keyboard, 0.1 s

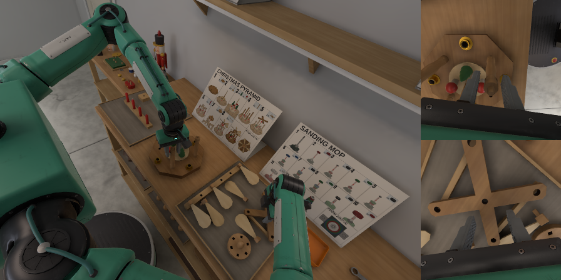R 318 717 287, 0 100 1, -6 1 -100, 52. L -60 632 478, 0 100 0, -89 0 -45, 36. Base. Camera 773, 11 74 66, 99 -14 0

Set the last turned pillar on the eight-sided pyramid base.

L> r5 w1
